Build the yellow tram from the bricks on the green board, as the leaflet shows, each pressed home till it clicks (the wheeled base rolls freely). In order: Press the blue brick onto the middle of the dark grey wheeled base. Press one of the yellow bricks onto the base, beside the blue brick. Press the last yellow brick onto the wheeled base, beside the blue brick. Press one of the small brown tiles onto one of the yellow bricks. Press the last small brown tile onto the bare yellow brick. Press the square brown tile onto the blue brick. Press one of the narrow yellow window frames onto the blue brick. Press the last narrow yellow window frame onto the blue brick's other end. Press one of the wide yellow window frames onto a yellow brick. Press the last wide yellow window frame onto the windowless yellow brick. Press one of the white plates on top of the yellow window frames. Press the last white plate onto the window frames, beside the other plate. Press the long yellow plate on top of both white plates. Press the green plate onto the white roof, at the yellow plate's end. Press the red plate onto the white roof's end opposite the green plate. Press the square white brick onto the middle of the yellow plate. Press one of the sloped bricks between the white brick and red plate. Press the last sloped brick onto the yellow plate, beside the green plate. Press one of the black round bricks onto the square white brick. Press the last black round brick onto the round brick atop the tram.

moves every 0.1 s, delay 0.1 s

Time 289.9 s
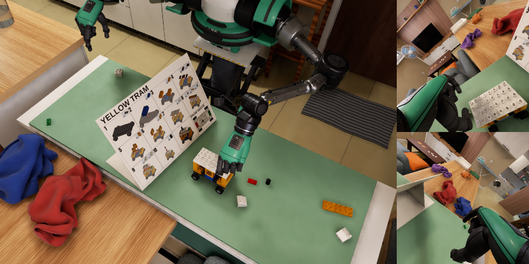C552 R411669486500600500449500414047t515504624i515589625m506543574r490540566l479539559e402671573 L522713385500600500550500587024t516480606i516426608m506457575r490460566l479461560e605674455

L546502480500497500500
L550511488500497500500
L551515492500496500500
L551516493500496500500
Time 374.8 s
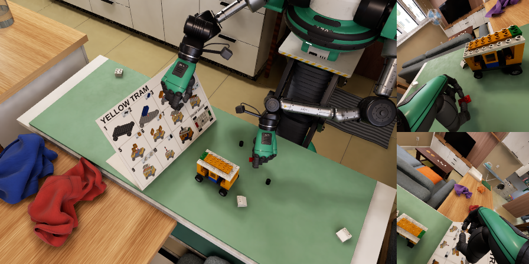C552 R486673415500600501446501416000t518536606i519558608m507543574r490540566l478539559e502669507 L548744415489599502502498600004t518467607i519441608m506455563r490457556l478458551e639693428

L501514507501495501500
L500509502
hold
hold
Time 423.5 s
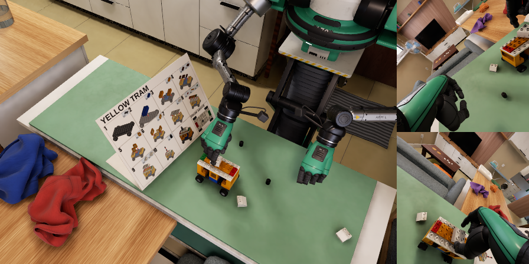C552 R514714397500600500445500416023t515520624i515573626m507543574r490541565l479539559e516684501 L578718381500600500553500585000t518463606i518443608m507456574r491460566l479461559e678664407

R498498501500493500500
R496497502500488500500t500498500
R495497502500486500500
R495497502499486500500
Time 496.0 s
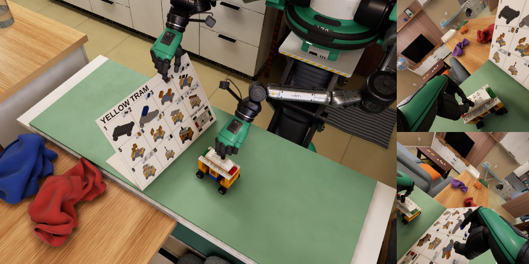C552 R476669445500600500447500415023t515520624i515573626m507544574r490540566l479539560e496661540 L518709400498600500565501576002t515464624i515439625m506455563r490457556l478458551e621657412

hold
L501501501
hold
L500500500
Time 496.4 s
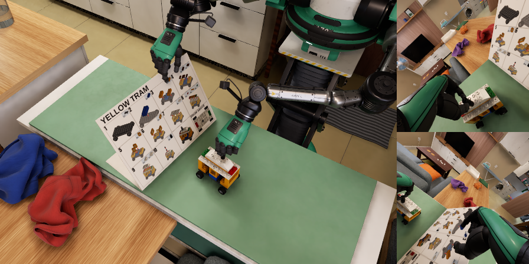C552 R476669445500600500447500415023t515520624i515573626m507544574r490540566l479539560e496661540 L518710400498600500565501576002t515464624i515439625m506455563r490457556l478458551e621657412

hold
L500501500
hold
hold
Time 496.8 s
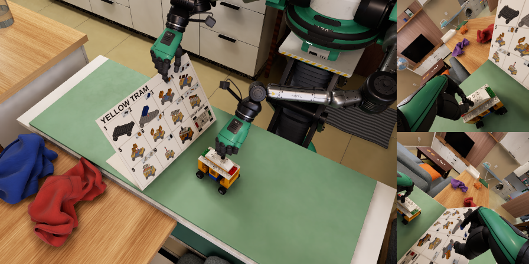C552 R476669445500600500447500415023t515520624i515573626m507544574r490540566l479539560e496661540 L518710400498600500565501576002t515464624i515439625m506455563r490457556l478458551e621657412

hold
L501501500501500501500t503481492i503519492
L501502500501500502500t503479492i504521492
L501504500501500502500t503478491i504522491
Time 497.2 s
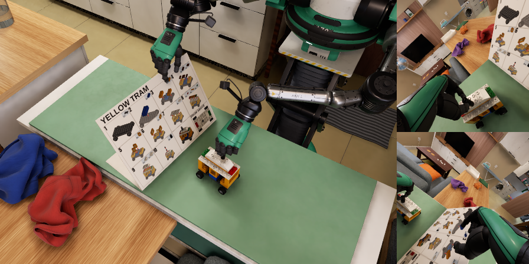C552 R476669445500600500447500415023t515520624i515573626m507544574r490540566l479539560e496661540 L518710400497600501565502576002t515464624i515439625m506455563r490457556l478458551e622657412

L500505500
L500505500
L500506501
L499506501498499497500
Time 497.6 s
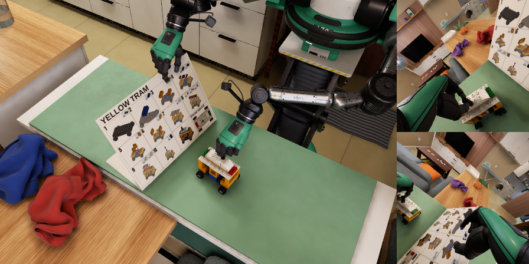C552 R477669445500600500447500415023t515520624i515573626m507544574r490540566l479539560e496661540 L518711400495600501565502576002t515464624i516440625m506455563r490457556l478458551e623658412

L499505501496499494500
L499505501497500495500
L500505500499500499500
L502506498505500505500
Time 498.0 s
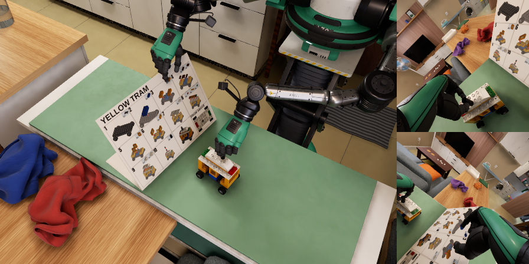C552 R476669445500600500447500415023t515520624i515573626m507544574r490540566l479539560e496661540 L518711401500600497565502576002t515464624i516440625m506455563r490457556l478458551e620657413

L504506497509500510500
L504505497507500507500
hold
L499505501499500497500
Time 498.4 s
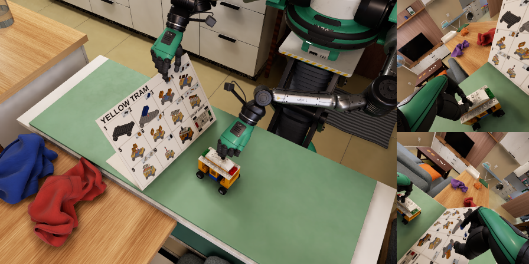C552 R477669445500600500447500415023t515520624i515573626m507544574r490540566l479539560e496661540 L519711400490599505564502576002t515464624i516440625m506455563r490457556l478458551e625660411

L498505502496500494500
hold
L500505500499500498500
hold
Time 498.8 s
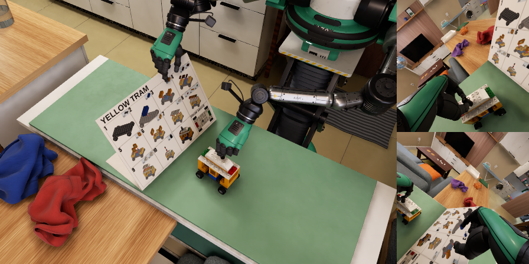C552 R476669445500600500447500415023t515520624i515573626m507544574r490540566l479539560e496661540 L518711401495600502565502576002t515464624i516440625m506455563r490457556l478458551e623659412

hold
hold
hold
L500501500
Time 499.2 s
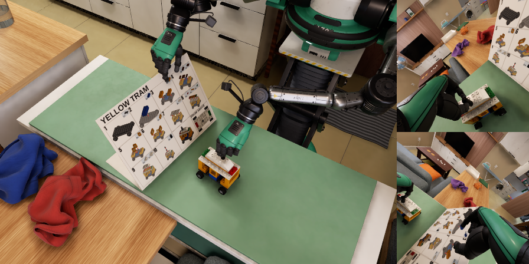C552 R477669445500600500447500415023t515520624i515573626m507544574r490540566l479539560e496661540 L518711400495600501565502576002t515464624i516440625m506455563r490457556l478458551e623659412

L500498500t503484494i503517494
L500498501t501494498i501506498
L500498501t500501500i500499500
hold
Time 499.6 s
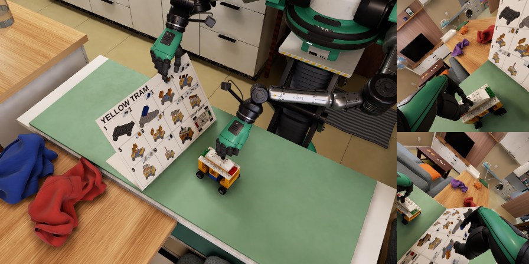C552 R476669445500600500447500415023t515520624i515573626m507544574r490540566l479539560e496661540 L518710400496600502565502576003t515465624i516439625m506455563r490457556l478458551e623659412

Lt500501500i500498500
Lt500502500i500498500
Lt500503500i500498500
hold
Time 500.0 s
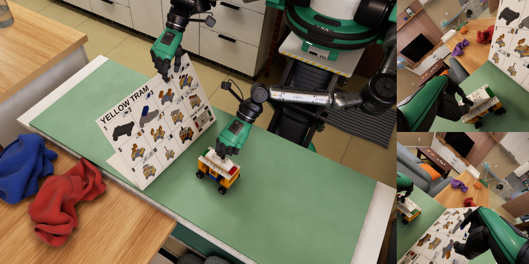C552 R476669445500600500447500415023t515520624i515573626m507544574r490540566l479539560e496661540 L518710400495600502565502576006t515467624i516436625m506455563r490457556l478458551e623658412

Lt500504500m500502503r500501504l501501503
Li499500500m500502507l500501503
L500499500m500502507r500502507l501502506
L500495500m500500506l500501503
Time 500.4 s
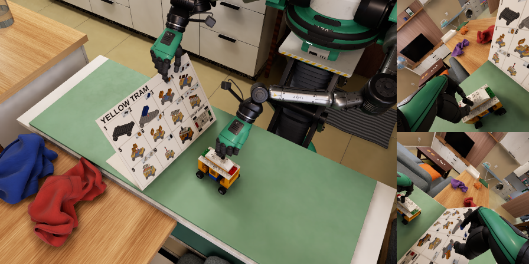C552 R476669445500600500447500415023t515520624i515573626m507544574r490540566l479539560e496661540 L518710400495600502565502576010t515471624i515435625m506457567r490458559l478459553e623658412

L500490500t500501500m500500505r500500504
L500488500m500499503r500500502l500500502e500492497
L501487500t500503500i500498500m500500502r500500502
L502485500t500508500i500492500m500499502
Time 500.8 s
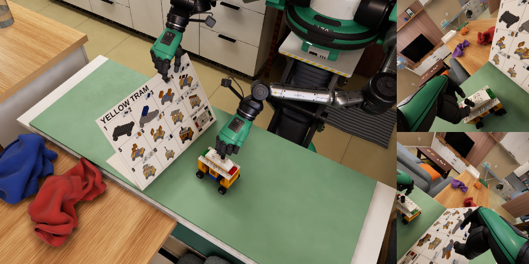C552 R476669445500600500447500415023t515520624i515573626m507544574r490540566l479539560e496662540 L518706400495600502565502576011t515471624i515435625m507457573r490459564l478460557e623656411

L504482501t500514500i500487500r500500502l501500502
L513480502t500517500i500483500
L523478503t500518500i500482500
L531478504t500518500i500482500
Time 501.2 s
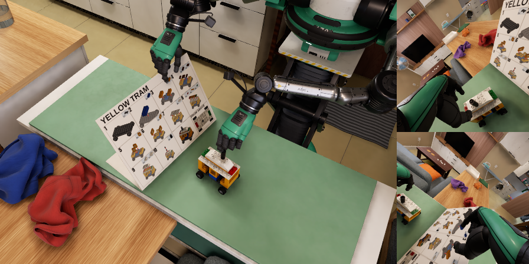C552 R476669445500600500447500415023t515520624i515573626m507544574r490540566l479539560e496662540 L522698401495600501565502576034t515487624i515419626m507456575r490459566l479461559e628653408

L534479505t500514500i500486500
L532482505e527492489
L528486505
L522489504
